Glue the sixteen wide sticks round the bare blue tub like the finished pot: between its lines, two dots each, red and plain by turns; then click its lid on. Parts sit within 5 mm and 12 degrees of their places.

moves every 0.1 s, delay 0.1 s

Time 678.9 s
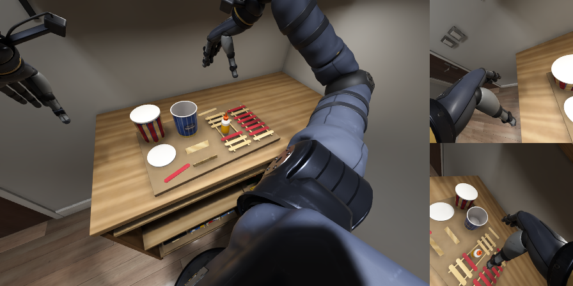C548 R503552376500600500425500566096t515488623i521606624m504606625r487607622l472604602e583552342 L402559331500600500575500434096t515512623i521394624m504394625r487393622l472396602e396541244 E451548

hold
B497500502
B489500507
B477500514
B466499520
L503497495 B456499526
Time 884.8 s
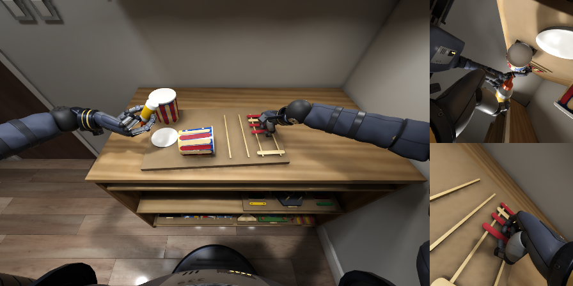C550 R553624371499600502479498598007t517531606i518563608m506543574r490540566l479539560e616558292 L446582351577485562437462568030t515477625i524433625m506431626r490457555l478458550e366555266 E501550

hold
Rt500504500i500496500
R500500500t500505500i500495500
Ri500495500
Rt500499499i500499499
Rt501502498i501497498m500500498r500500499l500500498
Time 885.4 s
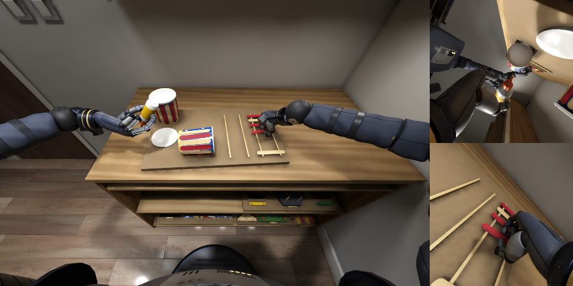C550 R553624372499600503479497598004t517533607i518561609m506543574r490540566l479539560e616559292 L446582351577485562437462568030t515477625i524433625m506431626r490457555l478458550e366555266 E501550

Rt501504497i501496497m500500497r500500497l501500497
R500498500m500500497
R498487499t500503499i500497499m500500497r500500497l501501497
R495474498t500500502i500499502m500500503r500500503l500500502
R490473496499501499500t500501502i500498502
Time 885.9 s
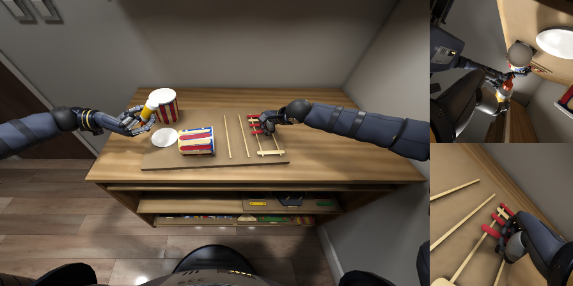C550 R553623371499600502479498598000t518537604i519557606m506543571r490540563l479539557e616558292 L446582351577485562437463568030t515477625i524433625m506431626r490457555l478458550e366555266 E501550

R492486496t499502501i500497501r500500503
R497496499499500500500t499503500i500495500l500500501
Rt500504500
hold
Rt500504500
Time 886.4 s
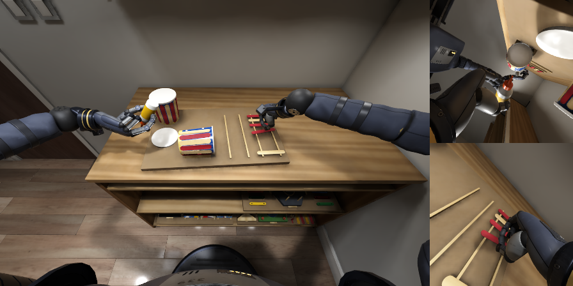C550 R550615370500600501480499598000t517539606i519552608m506543574r490540566l479539559e616555292 L446582351577485562437463568030t515477625i524433625m506431626r490457555l478458550e366555266 E501550

Rt500501499i500497499r500500499
R501493500500499500500t500499499i500499499
R502484500500498500500t501495500i500505499
R505493502501495500500t501492500i499510499r500500501
R508514503502492500500t500492501i499510500
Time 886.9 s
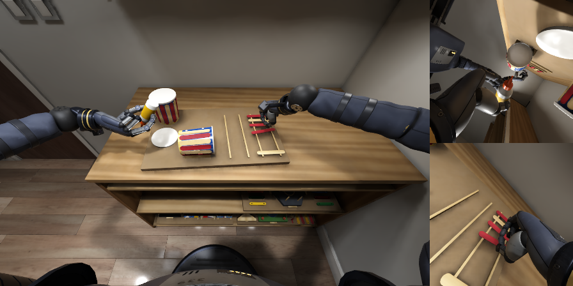C550 R551611371500600502477498597000t518538606i519555607m506543574r490540565l479539559e616554292 L446582351577485562437462568030t515477625i524433625m506431626r490457555l478458550e366555266 E501550

R508526502501493500500
R504523501t500498500
R500514500500499500500
R499505499
hold
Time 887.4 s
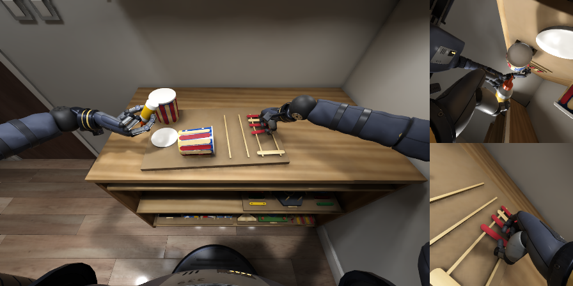C550 R553621371500600502469498595007t518531607i518563608m506543574r490540566l479539559e617558291 L446582351577485562437462568030t515477625i524433625m506431626r490457555l478458550e366555266 E501550

hold
hold
R500500500
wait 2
R500505500
R500510501
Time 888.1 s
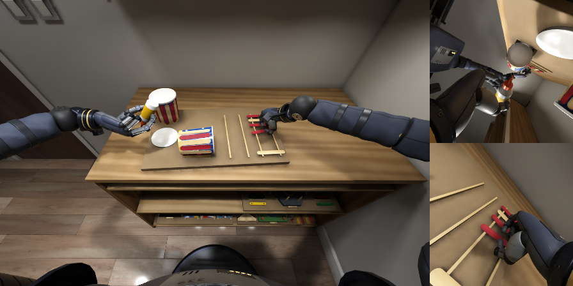C550 R553621371500600503469497595007t518531606i518563608m506543574r490540566l479539559e617558291 L446582351577485562437462568030t515477625i524433625m506431626r490457555l478458550e366555266 E501550

R500509501
R500505500
R500502500
hold
hold
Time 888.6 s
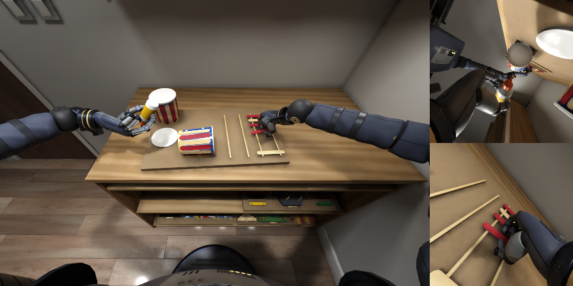C550 R553624372500600503469497595007t518531606i518563608m506543574r490540566l479539559e617560291 L446582351577485562437462568030t515477625i524433625m506431626r490457555l478458550e366555266 E501550

Rt500504500i500496500
Rt500505500i501495500
Ri501495500
R500500499t500499499i500499499
Rt500502497i500497497m500500498r500501498l500500499
Rt500504497i500496497m500500497r500500497l501500497
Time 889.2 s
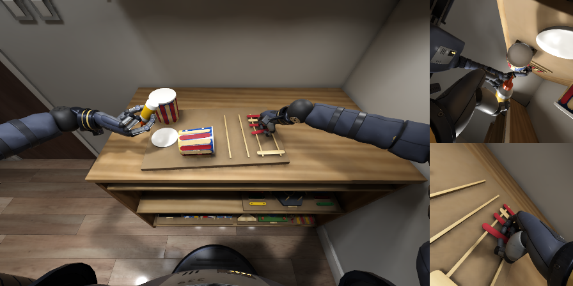C550 R553624372500600503469497595004t518533607i518561609m506543574r490540566l479539559e617560291 L446582351577485562437462568030t515477625i524433625m506431626r490457555l478458550e366555266 E501550

R500498500m500500497r500500497
R499486499i501495498m500500497r500500497l501501497
R495473498499501500500m500500497r500500497e500484502
R484466494497501500500m500500497r500500497l500500498
R472463488495502498500m500500497r500500497l500500498
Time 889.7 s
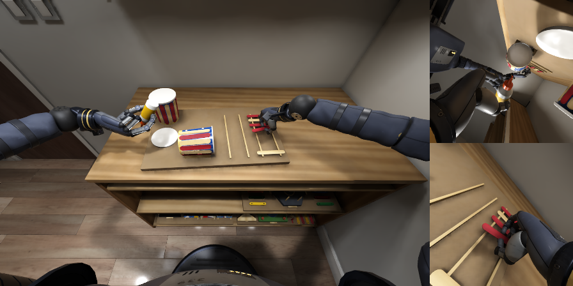C550 R552618371500600502470498595004t518533606i518560608m506543569r490540562l479540556e617556291 L446581351577485562437462568030t515477625i524433625m506431626r490457555l478458550e366555266 E501550

R466463486494502498500
R464464485494502498500m500500497r500501497l500501498
R462467485493503497500
R460470485492503497500
R456478486490504497500t501505498m500501498r499501499l500501499e463481524
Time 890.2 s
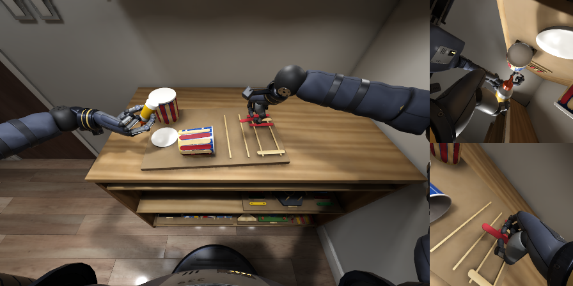C550 R535599364503600492474509596004t518533606i518560608m506544565r490541558l479540552e608546300 L446581351577485562437462568030t515477625i524433625m506431626r490457555l478458550e366555266 E501550

R451487487489504497500e456483525
R449495489489504496500e449489525
R449500490488505496500m500501499r500501499l500501499e446494522
R448503493488505496500e441497519
R448505495489505496500
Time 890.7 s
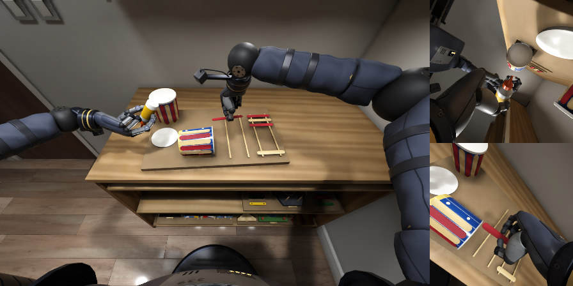C550 R509593356508595471483530594005t518533606i518560608m506545563r490542557l478542551e583540313 L446582351577485563437463568030t515477625i524433625m506431626r490457555l478458550e366555266 E501550

R449509499490504496500
R452512502491504497500
R467515499493503498500
R483516495
R495510496499501500500
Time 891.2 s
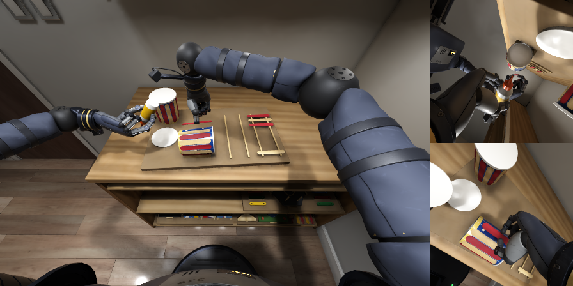C550 R484598354511588453493548587005t518533606i518560608m506545562r490542556l478542551e552543317 L446582351577485563437463568030t515477625i524433625m506431626r490457555l478458550e367555266 E501550

hold
R501500500
hold
hold
hold
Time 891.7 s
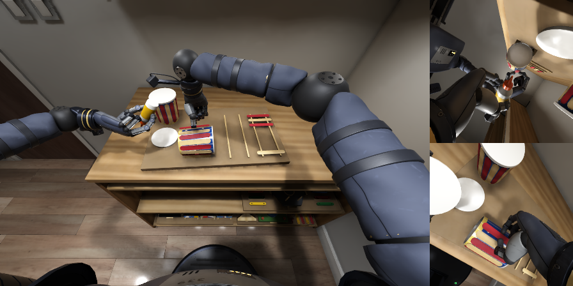C550 R482600353511587452494549587005t518533606i518560608m506545562r490542556l478542551e551545318 L446581351577485562437463568030t515477625i524433625m506431626r490457555l478458550e366555266 E501550

hold
hold
R501502498499498501500
R501505497497497502500
R501506497
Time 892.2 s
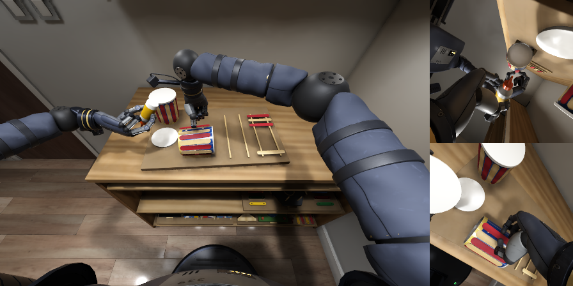C550 R482601353511587452492549587005t518533606i518560608m506545562r490542556l478542551e551545318 L446581351577485562437463568030t515477625i524433625m506431626r490457555l478458550e366555266 E501550

R501504498
R501502499
hold
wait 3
Rt500504498i500497499r500501500
Rt500501500i500499500r500501500
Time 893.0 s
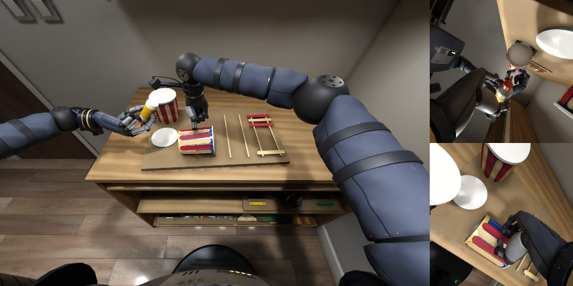C550 R482602352511586450491551586005t518532606i518560607m506545562r490542556l478542551e552546318 L446581351577485562437462568030t515477625i524433625m506431626r490457555l478458550e366555266 E501550

Rt500499500i500501500r500499500
Rt500497501i500502500r500499500
Rt500496500i500504500
hold
hold
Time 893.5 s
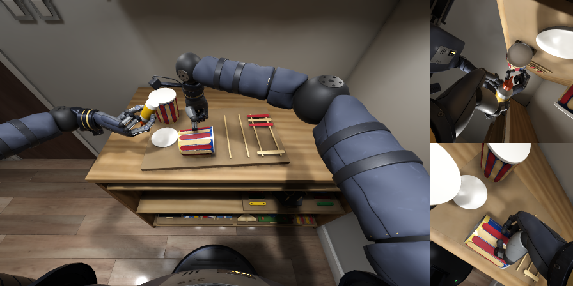C550 R482602352511586450491551586009t518530607i518562607m506545562r490542556l478542551e552546318 L446581351577485562437463568030t515477625i524433625m506431626r490457555l478458550e366555266 E501550

hold
Ri499501501
R500498501
R500494502i499502501
R502487506501500501500i500501500m500499502r500500502l500499501
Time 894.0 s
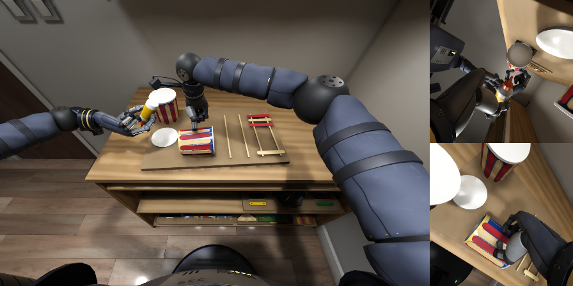C550 R482602352511586450491551586012t518528607i518564608m506545562r490542556l478542551e552546318 L446581351577485562437462568030t515477625i524433625m506431626r490457555l478458550e366555266 E501550

R506483509504501502500m500498507r500499504l500499503e509489499
R516485506508502505500t499500500m500498507l500499504e529488499
R526491500512503507500m500499507r500499506l501498506e548491497
R531494497514504508500m500500505
R531495496515504509500r500500504l500500502
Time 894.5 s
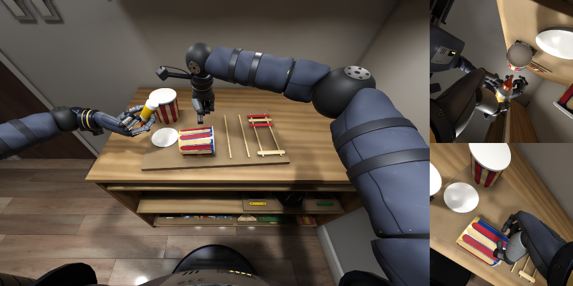C550 R489596355504592460490540591011t517528607i518565608m506543570r490541561l478540555e563542317 L446582351577485562437463568030t515477625i524433625m506431626r490457555l478458550e367555266 E501550

R530495497514503509500m500501502r500500502l500500502
R529496497514503508500r500500502
R529496497514503508500
R528496496513503508500
R523496497510502506500
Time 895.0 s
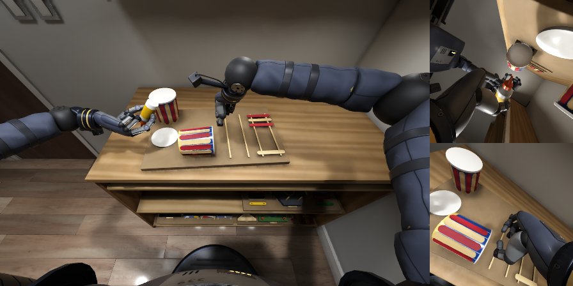C550 R503594355488598485492515599011t517528607i518565608m506544574r490540566l478540559e590542310 L446581351577485562437463568030t515477625i524433625m506431626r490457555l478458550e366555266 E501550

R515498498507502504500e522501488
R507499499504501502500
hold
hold
hold
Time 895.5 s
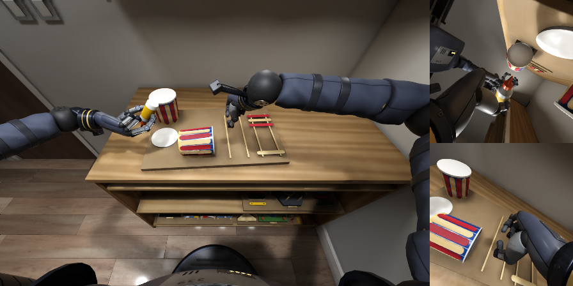C550 R511593354479598500494499600011t517528607i518565608m506544574r490540566l478539559e600544305 L446582351577485562437462568030t515477625i524433625m506431626r490457555l478458550e366555266 E501550

hold
Rt501498504i499504506m500500505
Rt501487514i498516515m499501520
Rt501476517i503530516m498528544
Rt500467511i506531508m500554543
Rt499473503i506521501m501552526
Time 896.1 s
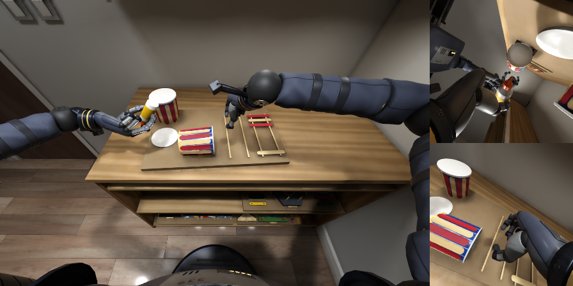C550 R511593354480598499494499600036t518515621i516584624m505548600r490540566l478539559e600544305 L446582351577485562437463568030t515477625i524433625m506431626r490457555l478458550e366555266 E501550

Rt497486499i504509499m502535506
Rt497494499m501515500
Ri501501500
hold
R500500500499500501500t500508501i500497501m500498499
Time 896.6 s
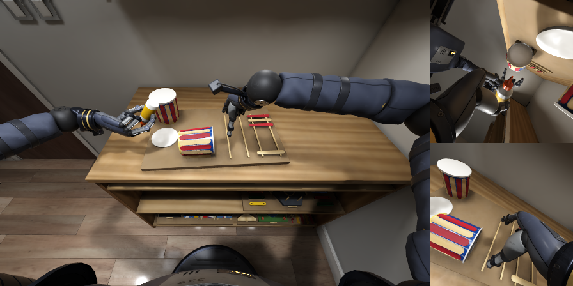C550 R511593354480598499494499600096t516489623i523606624m506605626r490540566l478539559e600544305 L446582351577485562437462568030t515477625i524433625m506431626r490457555l478458550e366555266 E501550

R501500500494503503500t500517502i500489501m500489500
R502500500489507505500t500516501i500488501m500488500
R502501500484510507500t500513500i501490499m500488500
R502502500479511509500t500512500i501491499m500488500
R502502500478512510500t500514500i500489500m500488500
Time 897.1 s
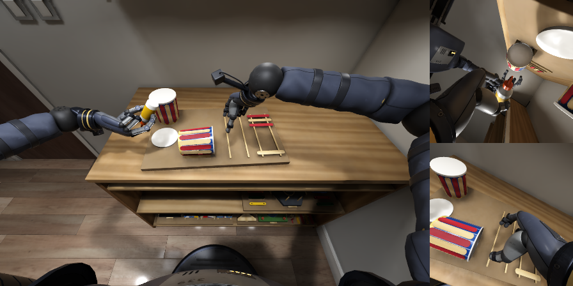C550 R511593354472595487503515599071t515506624i523592626m506593625r490540566l478539559e600545305 L446582351577485562437462568030t515477625i524433625m506431626r490457555l478458550e366555266 E501550

R503501500478513510500t500514500i500487500m500488500
R503502500478513510500t500511500i500488500m500488500
R503502500478512510500t500502500i500488500m500488500e499507501 Le500501500
R503503499477512510500t500502500i500495500m500495500
R503502499478513510500t500502500i500495500m500495500
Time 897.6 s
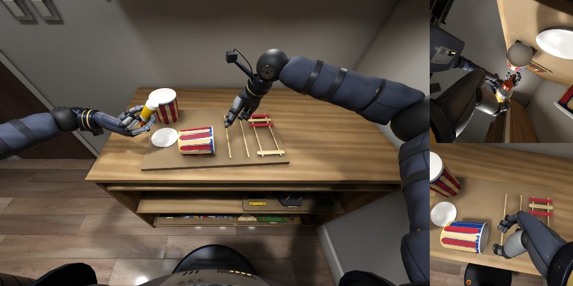C550 R512593353449576459518556581035t515523625i524573625m506573625r490540566l478539559e599549306 L446582351577485562437462568030t515477625i524433625m506431626r490457555l478458550e366555266 E501550

R502503498478513510500t500504499i500499499m500498499r500500499
R503503498478512510500t500501500i500498500m500498500r500499500
R503503498478512510500t500503500i500498500m500498500r500499500
R503504497478513510500t500499500i500499500m500499500r500500501
R502504497478513510500
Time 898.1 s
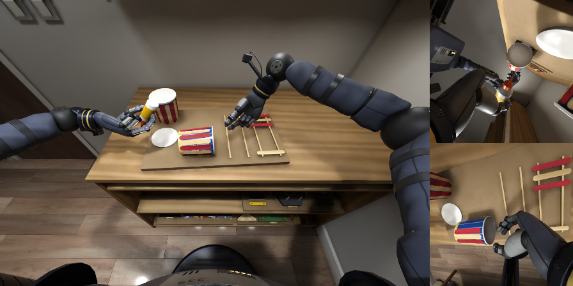C550 R512594351426543449519587546028t515526624i524568625m506568625r490540566l478539559e599557306 L446582351577485562437463568030t515477625i524433625m506431626r490457555l478458550e366556266 E501550

R502504497478512510500t500499500m500501500
R498506496478512510500e502514497
R492509495479511510500
R485512496486508506500
R481513498
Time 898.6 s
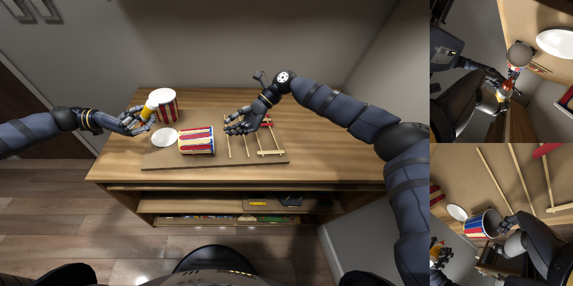C550 R510595350410508458507600503028t515525624i524568625m506568625r490540567l478540559e600565304 L446581351577485562437462568030t515477625i524433625m506431626r490457555l478458550e366555266 E501550

R486509499499500501500
hold
hold
R501500499
hold
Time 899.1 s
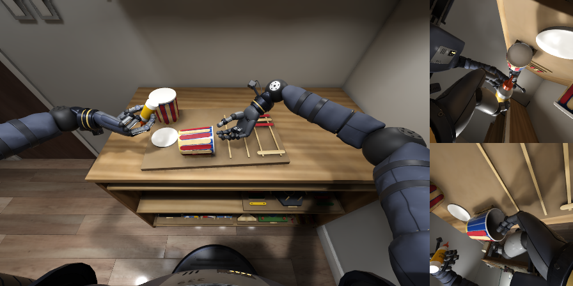C550 R505599349408503460504600497028t515525624i524568625m506569625r490540567l478540559e598569305 L446581351577485562437462568030t515477625i524433625m506431626r490457555l478458550e366555266 E501550

hold
R487500499
R475501499501500499500
R473501498
R478500499t500504500i500497500m500496500
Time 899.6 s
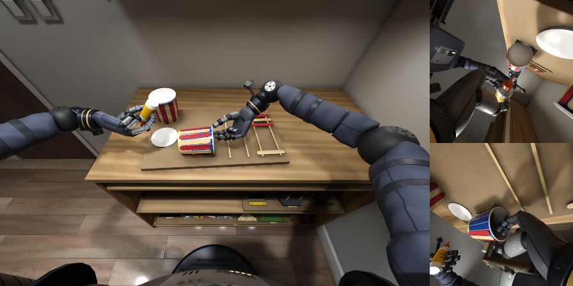C550 R501599349409503460505600498028t515525624i524568625m506569625r490540567l478540559e594569306 L446581351577485562437462568030t515477625i524433625m506431626r490457555l478458550e366555266 E501550

R488500499t500505500i500496500m500495500
R497500500500501500500m500495500
Rt500504500i500496500m500495500
Rt500504500i500496500m500495500
Ri500496500m500495500
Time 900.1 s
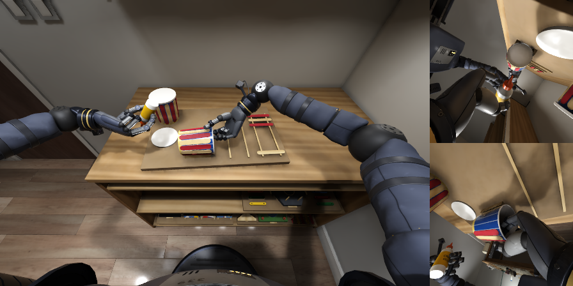C550 R494599349408504460505600498018t515531624i524564625m506562625r490540567l478540559e591569308 L446581351577485562437462568030t515477625i524433625m506431626r490457555l478458550e366555266 E501550

Rt499504500i500496500m500495500
Rt499504500i500496500m500495500
Rt500504500i500496500m500495500
Rt500504500i500496500m500495500
Rt500504500i500496500m500499499
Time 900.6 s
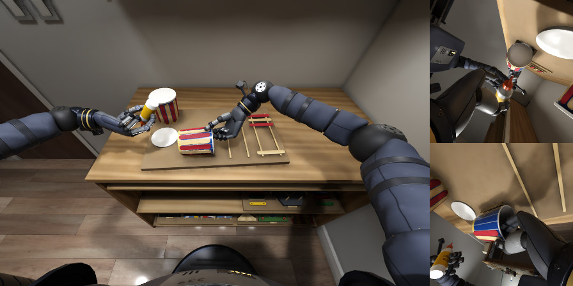C550 R494599349408504460506600498005t515536624i524557625m506555626r490540567l478540559e591569308 L446581351577485562437462568030t515477625i524433625m506431626r490457555l478458550e366555266 E501550

Rt500499500i500495500m500500499
R500498499t500503499i499500500m500497499
R500491498503500500500t501508498i499499499m500494499r500500499l501500499
R500485497508500500500t502514495i499497498m499492497r500500497l501500498
R501489494515501499500t502519493i498492497m499491495l501500497e516488494
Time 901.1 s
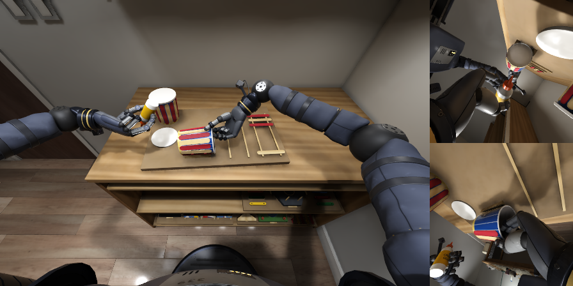C550 R494598348408505460505600500002t515537625i524555626m507553626r490540566l479540559e592568308 L446581351577485562437463568030t515477625i524433625m506431626r490457555l478458550e366555266 E501550

R501496490521501499500r500500497e522488490
R501500489524501499500r500500497l500500498e522493488
R501501489525501499500t501517494i499492497r500500497l500500498e520495488
R501502489524501499500r500500497l500500498e519495488
R501503489524501499500e516496489
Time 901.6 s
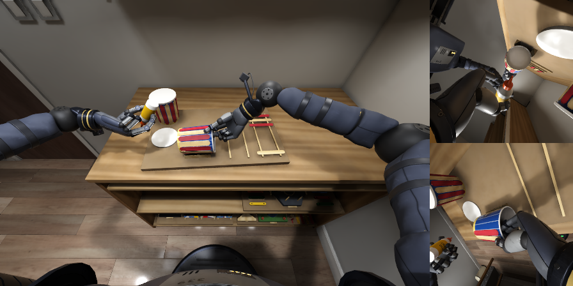C550 R494596344408521467508592537000t516539624i523555625m507553625r490540561l479540555e602564303 L446582351577485562437462568030t515477625i524433625m506431626r490457555l478458550e366556266 E501550

R501504490524501500500r500501497l500501498e515496489
R501506490524501500500e512499490
R501507491524501499500e511505490
R501507491524501499500t500517494r499501498l500501498
R501508492525501499500
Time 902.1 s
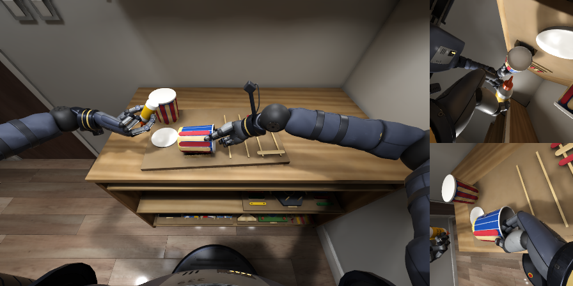C550 R494599339408534481510566574000t516539624i524554625m507553625r490541558l479541553e610563297 L446582351577485562437463568030t515477625i524433625m506431626r490457555l478458550e366555266 E501550

R500508493525501499500
R500508494524501499500r500502499
R501509495523501499500
R501508496520501500500
R501505497514501500500
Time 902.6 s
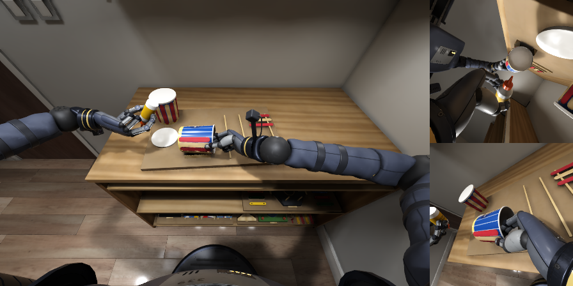C550 R495604336409541499512528595000t515539625i524554625m507553625r490543556l478542551e612577290 L446582351577485562437462568030t515477625i524433625m506431626r490457555l478458550e366555266 E501550

R500502499508500500500
R500501500503500500500
hold
hold
hold
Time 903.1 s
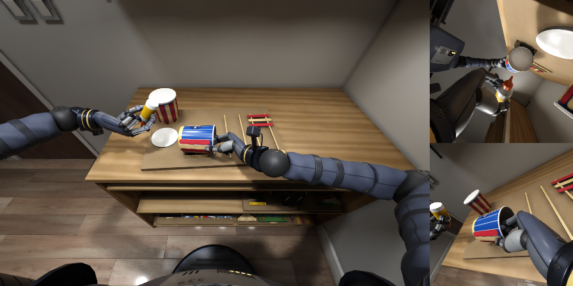C550 R495606335409540506512514598000t515539625i524554625m507553625r490543556l478542551e613584286 L446582351577485562437462568030t515477625i524433625m506431626r490457555l478458550e366555266 E501550

R500501500501498500500
R501503501503495501500
R502506502504493501500
R502507502504492501500
R501506502503493501500
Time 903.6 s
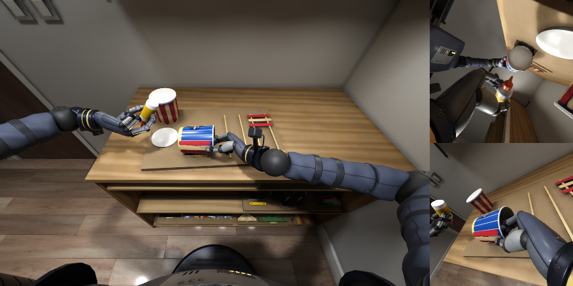C550 R495607336408539501506511599000t515539625i524554625m507553625r490543556l478542551e614583285 L446582351577485562437463568030t515477625i524433625m506431626r490457555l478458550e366555266 E501550

R500505502502495500500t500513495i499494497m499494497
R500503501t500504499i500498499m500498499
Rt500499500i500501500m500501500
Rt500498500i500502500m500502500
Rt500497500i500503500m500503500
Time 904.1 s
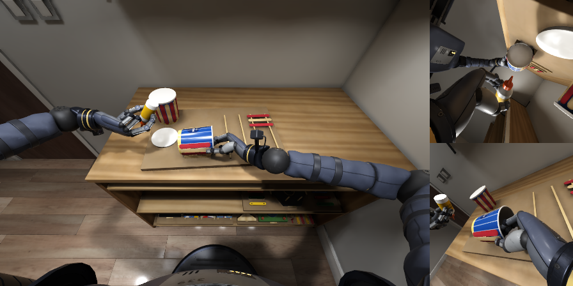C550 R495609336408539495498508600002t515538625i524555625m507554626r490543556l478542551e614582285 L446582351577485562437463568030t515477625i524433625m506431626r490457555l478458550e366555266 E501550

Rt500496500i500504500m500504500
Rt500492499i500509500m500509499r500498504l500500503
Ri499507500r500499504l500499503
Rt500496500i499504500r500498506l501498506
Rm499502500r500500504l500499503
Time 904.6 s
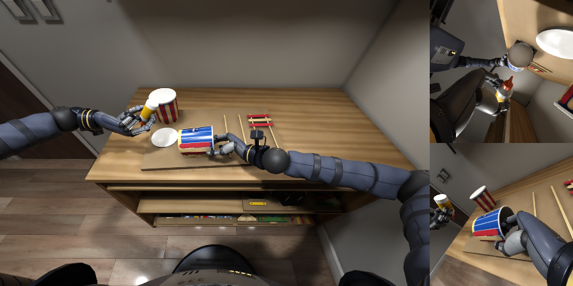C550 R495609336408539495498508600019t515530624i524564625m507563625r490542559l478541553e614582285 L446582351577485562437462568030t515477625i524433625m506431626r490457555l478458550e366555266 E501550

R502500500r500500503l500500503 L502499499
R511499500r500500502l500500502e508491496 L511498494503500500500
R521497501500500499500r500500502 L523497487506500500500
R526493504501500494500r500500502 L535496481509500501500
R525488507501500488500l501500501 L542494477511500501500
